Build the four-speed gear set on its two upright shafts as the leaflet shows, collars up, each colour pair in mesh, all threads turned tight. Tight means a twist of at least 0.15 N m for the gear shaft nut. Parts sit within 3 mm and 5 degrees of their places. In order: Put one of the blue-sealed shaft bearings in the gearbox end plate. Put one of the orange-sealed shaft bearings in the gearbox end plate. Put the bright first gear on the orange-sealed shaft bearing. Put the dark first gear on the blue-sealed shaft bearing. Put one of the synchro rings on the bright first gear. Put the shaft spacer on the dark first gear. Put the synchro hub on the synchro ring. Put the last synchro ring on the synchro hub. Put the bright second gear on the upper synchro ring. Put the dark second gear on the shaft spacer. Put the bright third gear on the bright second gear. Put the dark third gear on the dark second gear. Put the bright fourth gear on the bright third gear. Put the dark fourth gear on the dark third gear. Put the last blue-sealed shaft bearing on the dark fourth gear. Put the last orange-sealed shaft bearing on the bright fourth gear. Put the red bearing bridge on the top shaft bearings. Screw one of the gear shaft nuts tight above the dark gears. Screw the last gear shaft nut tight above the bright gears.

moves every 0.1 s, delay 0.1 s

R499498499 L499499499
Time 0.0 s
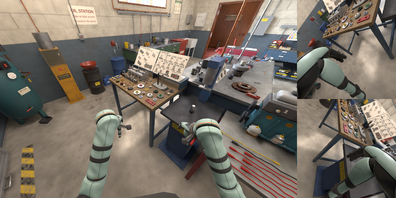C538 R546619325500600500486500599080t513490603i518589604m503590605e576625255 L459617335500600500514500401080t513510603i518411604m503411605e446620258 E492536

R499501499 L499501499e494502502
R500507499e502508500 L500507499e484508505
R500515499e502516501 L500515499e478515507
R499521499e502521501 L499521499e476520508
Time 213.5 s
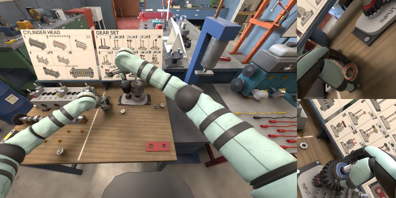C549 R464590367500600500464500593034t512515604i521562606m505562606e533558302 L428631349500600500502500400040t512486604i520434606m505434605e385586265 E499541

R502497499t500499500i500502500m500502500 Lt500498500i500501500m500501500
R502496499t500498500i500503500m500502500 L501498499t501489498i500503499m500504498
Rt500493500i500506500m500506500 Lt502480496i499506498m500506497
R501498498t500494500 Lt502479495i499509498m500509497
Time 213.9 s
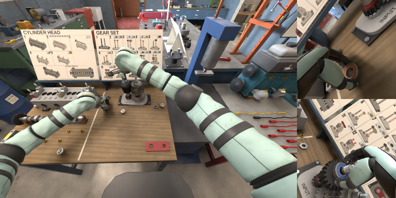C549 R464590367500600500464500593039t512513604i521565606m505565606e533558302 L428631349500600500502500400037t513486605i520435606m505436605e385586265 E499541

Rt500496500 Lt502479495i499511498m500511497
Lm500512497
hold
hold
R502486499 L502488499
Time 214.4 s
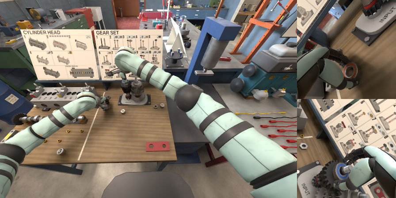C549 R464590367500600500464500593048t512508604i521570606m505570606e533558302 L428631349500600500502500400036t513485604i520436605m506436605e385586265 E499541

R502473499 L503479499
R505468499 L506474499
R511468501 L511471499
R519467505 L520466500
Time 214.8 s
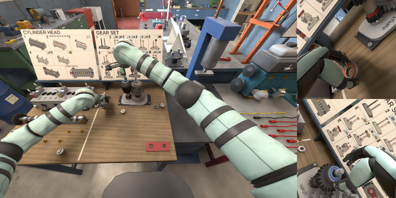C549 R466579368500600501464500593049t512508604i521570606m505570606e534552303 L430623349500600500502500400036t513485604i520436605m506436605e385582268 E499541

R525468508 L527461501
R529468509 L530459501
R529469509 L530458500
R528469509 L530458499
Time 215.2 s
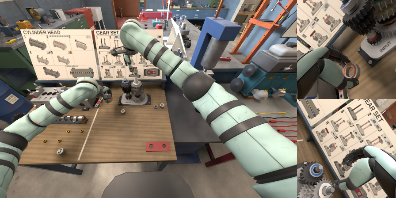C549 R476566372500600500464500593049t512508604i521570606m505570606e540546305 L441606350500600500502500400036t513485604i520436605m506436605e389576277 E499541

R528469508 L530458500
R529469508 L531457500
R529469509500500500500 L531457500
R528471508 L533460503
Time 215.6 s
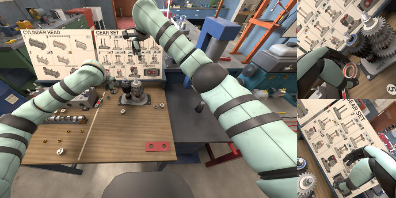C549 R488553376500600500464500593049t512508604i521570606m505570606e544538306 L454588350500600500502500400036t513485604i520436605m506436605e397567288 E499541

R526473507 L534463507
R521478506 L536472515
R515484503 L537483522
R508491501 L532495526500501499500
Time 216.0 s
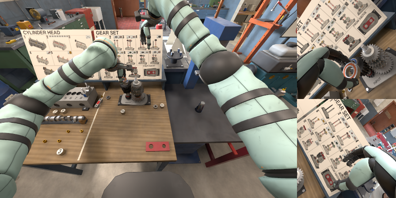C549 R498542380500600500464500593049t512508604i521570606m505570606e546531306 L469575356499600500502500400036t513485604i520436605m506436605e412558299 E499541

L526503526
L519506522
L512506515
L506503507
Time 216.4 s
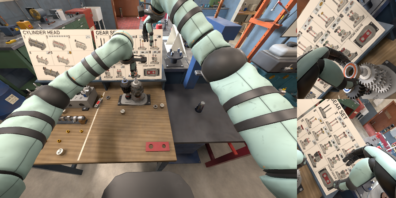C549 R499541381500600500464500593049t512508604i521570606m505570606e546531305 L479576366500600499502499400036t513485604i520436605m506436605e423557302 E499541

hold
L500499499501500500500
hold
hold
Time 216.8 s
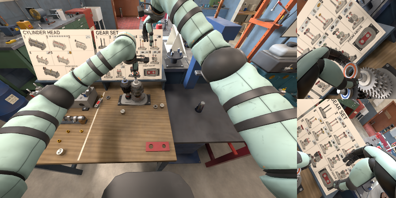C549 R499541381500600500464500593049t512508604i521570606m505570606e546531305 L480577368500600500501500400036t513485604i520436605m506436605e424558302 E499541

hold
hold
L500499498
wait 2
L500498499
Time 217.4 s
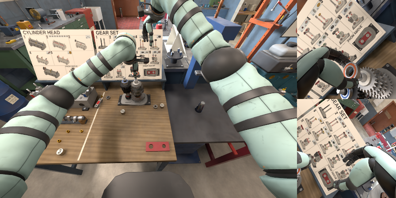C549 R499541381500600500464500593049t512508604i521570606m505570606e546531305 L480578368500600500501500400036t513485604i520436605m506436605e424558302 E499541

hold
Ri499501500
Rt500496501i499506501m500504500
Rt500489500i498513500m499510500
Rt501484499i498514499m498516500
Rt501485498i498513498m498516499
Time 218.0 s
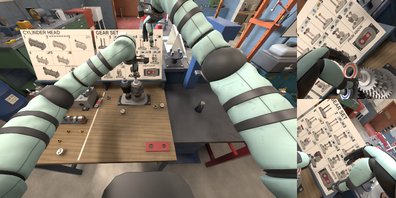C549 R499541381500600500464500593069t512499605i519581606m505579606e546531305 L480578368500600500501500400036t513485604i520436605m506436605e424558302 E499541

hold
hold
hold
hold
R511503488t500510501i500495501m500493500e520512504 L500503497
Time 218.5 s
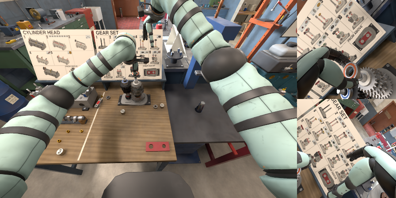C549 R499541381500600500464500593080t513489603i518589604m503589605e546531305 L480578368500600500501500400036t513485604i520436605m506436605e424558302 E499541

R523509477t500515501i500489501m500488500 L499509497
R533513469t500508501i500488501m500487501 L500511498
R539514465t499506500i500495500m500494500 L501510498
R540515463t499504500i500496500m500495500 L501509498
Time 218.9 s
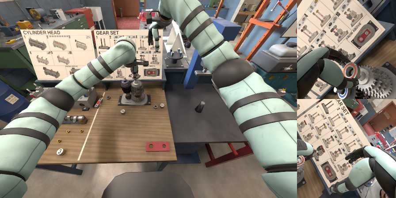C549 R509546371500600502464499593064t513501604i518578606m503577605e567544307 L480582367500600500501500400036t513485604i520436605m506436605e423561301 E499541

R538516463i500499500m500499500 L500509498
R537518463t501511500i500494500m500497500 L499510498
R537521464t500501500i500501500m500499500 L499509499
R536523465i500499500 L500509499
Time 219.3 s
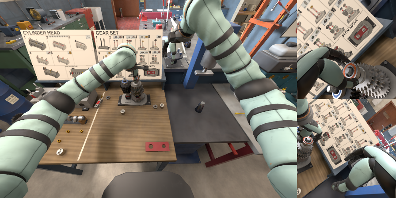C549 R525554355500600502464498593053t513508605i517574606m503575605e589554300 L480587367500600500502500400036t513485604i520436605m506436605e422564301 E499541

R536524466 L500509498
R533522469 L500505498
R528520472e529517474
R522515477e521514479
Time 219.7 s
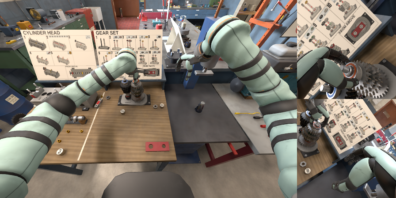C549 R540565341500600501464499593056t512505604i517574606m503574605e605561288 L480591367500600500502500400036t513485604i520436605m506436605e422565300 E499541

R516510484
R508505491
R502501496
hold
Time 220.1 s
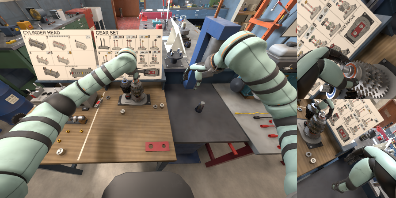C549 R546569336500600501464499593056t512505604i517574606m503574605e610563283 L480591367500600500502500400036t513485604i520436605m506436605e422565300 E499541

hold
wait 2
R499498499
R498498499
hold
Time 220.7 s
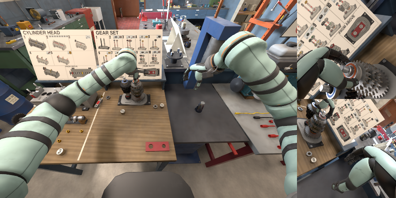C549 R546569336500600500464500593056t512505604i517574606m503574605e610563283 L480591367500600500501500400036t513485604i520436605m506436605e422565300 E499541

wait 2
Lt501489498i499506499m500506498
Lt501500500i500501500m500501500
Lt500501500i500499500m500499500
L500497499t500501500i500498500m500499500
Lt500502500i500498500m500498500
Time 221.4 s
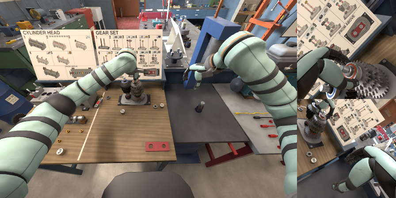C549 R546569336500600500464500593056t512505604i517574606m503574605e609563283 L480590367500600500501500400040t513487605i521434605m506434606e422565300 E499541

L499495498t500502500i500497500m500497500
L499485498t500508500i500493500m500492500
L499475499t500506500i500495500m500494500
L499473499m500497500
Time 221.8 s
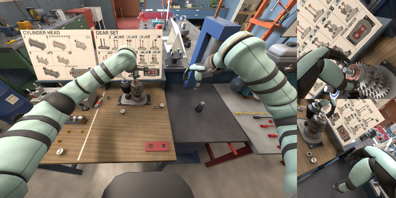C549 R546569336500600500464500593056t512505604i517574606m503574605e609563283 L480585367500600500501500400051t513492605i521428605m506428606e422562301 E499541

L499477499
L499486499
hold
hold
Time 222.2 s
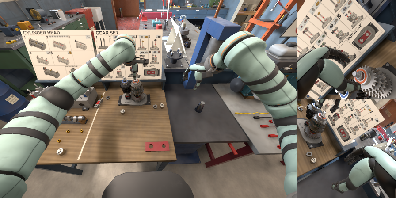C549 R546569336500600500464500593056t512505604i517574606m503574605e609563283 L480579367500600500501500400053t513494605i521428605m506428606e423559302 E499541

hold
hold
Li499500500
L499498498
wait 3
Lt500502500i500497500m500499500
Lt500507500i499492500m499495500
Lt500512500i499487500m499489500
Lt500514499i498487499m498485500
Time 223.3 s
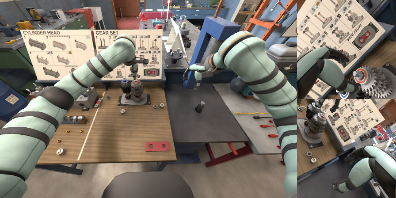C549 R546569336500600500464500593056t512505604i517574606m503574605e609563283 L480579367500600500501500400061t513498605i519422606m505425606e423559302 E499541

Lt500510498i499491498m498488499
hold
hold
Lm500499500
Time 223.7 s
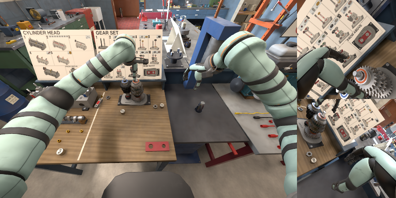C549 R546569336500600500464500593056t512505604i517574606m503574605e609563283 L480579367500600500501500400080t513510603i518413605m503411605e423559302 E499541

Lt500501500i500497499
hold
hold
hold
hold
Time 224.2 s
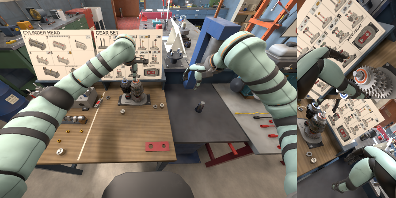C549 R546569336500600500464500593056t512505604i517574606m503574605e609563283 L480579367500600500501500400080t512511603i518412605m503410605e423559302 E499541

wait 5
L508494489t500491501i500504501m500504500
L518489478t500486501i500510501m500510500
L527490469t500491501i500511500m500512500
L533494464t500494500i500508499m500511500
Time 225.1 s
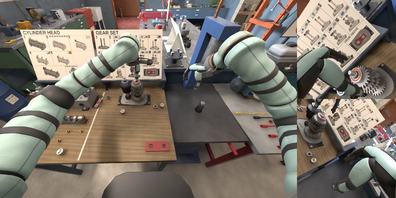C549 R546569336500600500464500593056t512505604i517574606m503574605e609563283 L487576359500600500502500400066t513500604i518422606m503419605e425558303 E499541

L534503463t500496500i500501499m500505500
L534512463t500497500i500499500m500501500
L532521465t500492500i500505500m500502500
L530527467t500499500i500502500
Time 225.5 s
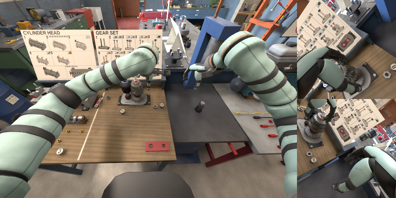C549 R546569336500600500464500593056t512505604i517574606m503574605e609563284 L502581344500600501502501400058t513495604i518424605m503424605e432558304 E499541

L528529468
L528529469i500499500e522518496
L528529469e524519495
L528529468e525517494
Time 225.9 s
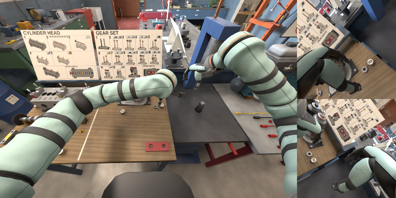C549 R546569336500600500464500593056t512505604i517574606m503574605e609563284 L515595330500600500502500400057t513495604i518426605m503426605e442566302 E499541

L528529468e526517493
L527528469
L524526472
L521522476
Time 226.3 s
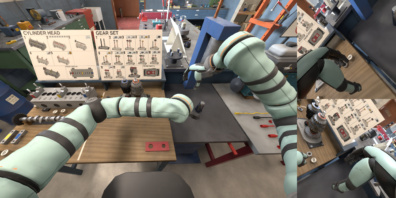C549 R545569336500600500464500593056t512505604i517574606m503574605e609563284 L527608318499600500502500400057t513496604i518426605m503426605e453572299 E499541

L516516482
L510510487
L505504492
hold
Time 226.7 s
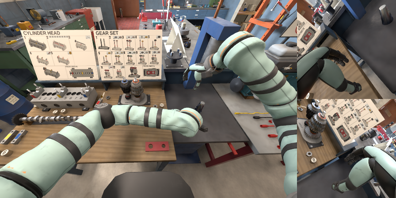C549 R545569336500600500464500593056t512505604i517574606m503574605e609563284 L533614312500600500502500400057t513496604i518426605m503426605e459575297 E499541

hold
hold
B497503500
B489511500
B478521500
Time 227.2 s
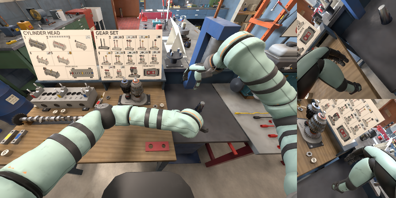C549 R545570336500600500464500593056t512505604i517574606m503574605e607563282 L532614311500600500501500400057t513496604i518426605m503426605e457575294 E499541

B470530500
B465535500
B464536499
L500500500500499500500 B467533499
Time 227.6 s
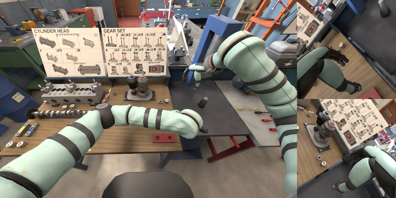C549 R545569336500600501464500593056t512505604i517574606m503574605e607563282 L532614312500600500501500400057t513496604i518426605m503426605e457575295 E499541

B475525500
B486514500
hold
hold
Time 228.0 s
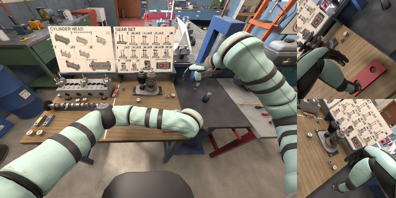C548 R546569337501600500464500593056t512505604i517574606m503574605e610564286 L533614313500600500502500400057t513496604i518426605m503426605e461576298 E499541

hold
hold
hold
hold
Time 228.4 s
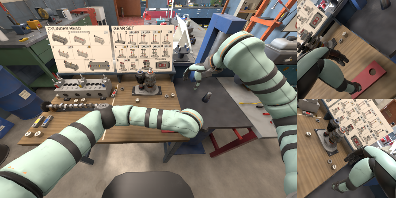C549 R545569336500600500464500593056t512505604i517574606m503574605e608563283 L532614312500600500502500400057t513496604i518426605m503426605e458575296 E499541

hold
hold
R500499500 L500506500
L499512500
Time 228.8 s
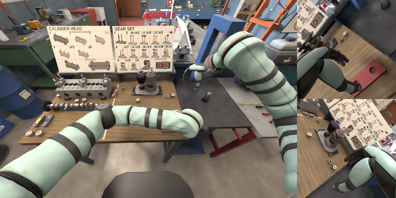C549 R545569336500600500464500593056t512505604i517574606m503574605e609563284 L533615312500600500502500400057t513496604i518426605m503426605e459576296 E499541

L499512499
L499510499
L499506499
hold
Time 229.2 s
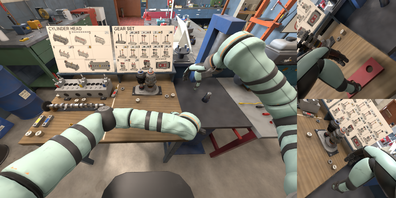C549 R545569336500600500464500593056t512505604i517574606m503574605e609563284 L533620312500600500502500400057t513496604i518426605m503426605e459578295 E499541

hold
hold
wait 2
L498498499
hold
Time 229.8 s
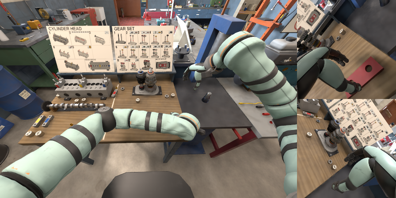C549 R545569336500600500464500593056t512505604i517574606m503574605e609563284 L533621312500600500502500400057t513496604i518426605m503426605e458578295 E499541

hold
hold
L499506499
L499513499
L498514498
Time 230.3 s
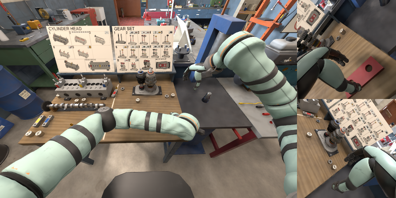C549 R545569336500600500464500593056t512505604i517574606m503574605e609563284 L532623312500600500502500400057t513496604i518426605m503426605e458580295 E499541

L498513498
L499510499
L499508499
L499508499
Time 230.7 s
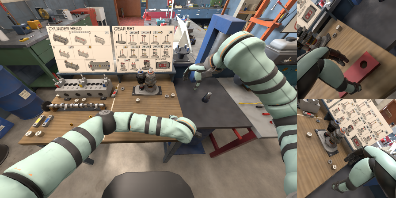C549 R545569336500600500464500593056t512505604i517574606m503574605e609563284 L532629312500600500502500400057t513496604i518426605m503426605e458582293 E499541

L499507499
L499503499
hold
hold
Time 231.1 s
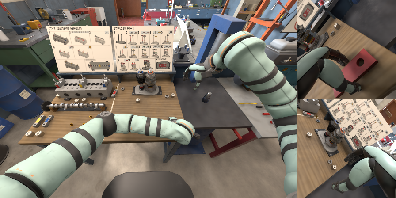C549 R545569336500600500464500593056t512505604i517574606m503574605e609563284 L532631312500600500502500400057t513496604i518426605m503426605e458583293 E499541

L499499499t500494500i500506500m500506500
Lt500488500i500511500m500511500
Lt500487500i500512500m500512500
Lt500493500
Lt501493499i500504499m500500499
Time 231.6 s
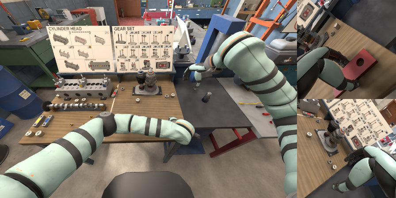C549 R545569336500600500464500593056t512505604i517574606m503574605e609563284 L532631312500600500502500400040t513488605i518435606m503435605e458583293 E499541

L499499498t501483497i500509498m500502499
Lt502476494i499513497m500505498
hold
Lt502476494i499517496m500510498
hold
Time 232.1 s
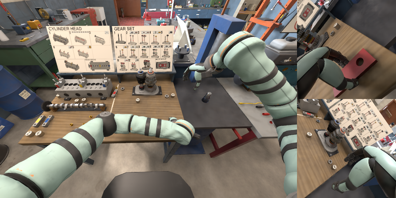C549 R545569336500600500464500593056t512505604i517574606m503574605e609563284 L532632312500600500502500400038t513485604i517434605m503434605e458583293 E499541

Li500518496
hold
hold
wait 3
L499488499
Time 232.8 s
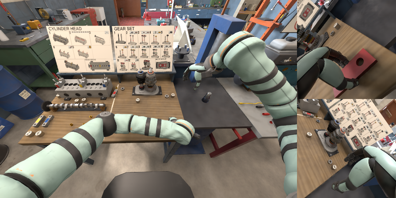C549 R545569336500600500464500593056t512505604i517574606m503574605e609563284 L532632312500600500502500400038t513486604i518435605m503435605e458583293 E499541

L498479500500502500500
L497482502500507500500
L497489502500512500500
L497494502500516499500
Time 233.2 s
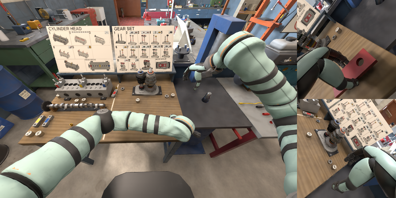C549 R545569336500600500464500593056t512505604i517574606m503574605e609563284 L532625313500600500492500400038t513486604i518435605m503435605e455580295 E499541

L496496503500518499500
L496497503500519500500
L496498503500519500500e483491507
L496498503500518500500e483491506
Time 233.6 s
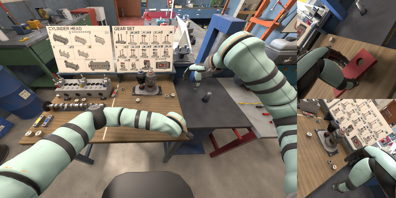C549 R545569336500600500464500593056t512505604i517574606m503574605e609563284 L530625314500600500464500407038t513486604i518435605m503435605e447577298 E499541

L496498503500518500500e483493504
L496498503500519499500e484494503
L496499503500519499500
L496499504500518500500
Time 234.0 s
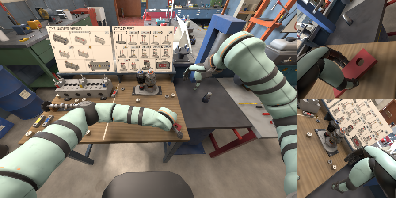C549 R545569336500600500464500593056t512505604i517574606m503574605e609563284 L529625316500600500439500421038t513486604i518435605m503435605e440574300 E499541

L496498504500518500500
L495498503500518499500
L496499503500519499500
L496499504500519500500
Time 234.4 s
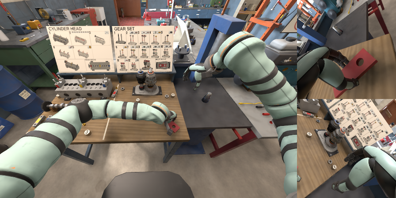C549 R545569336500600500464500593056t512505604i517574606m503574605e609563284 L528625318500600500419500441038t513486604i518435605m503435605e435572301 E499541

L496498503500518500500
L496498503500518500500
L496499503500519500500t501476494i499517497
L496499503500519500500
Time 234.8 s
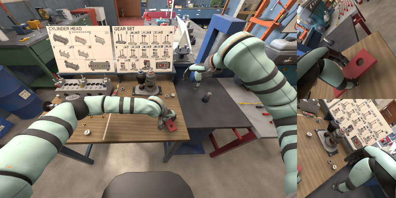C549 R545569336500600500464500593056t512505604i517574606m503574605e609563284 L527626320500600500406500466038t513486604i518435605m503435605e433568302 E499541

L496499503500518499500
L497499502500518499500
L497500501500518500500
L497504501501512500500
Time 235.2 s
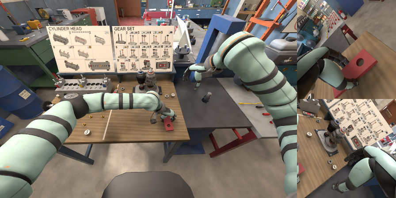C549 R546569336500600500464500593056t512505604i517574606m503574605e609563284 L525626321501600499400501493038t512486604i517435605m503435605e433568302 E499541

L497508502501505500500
L498510501
L499511499
L499506498500500500500
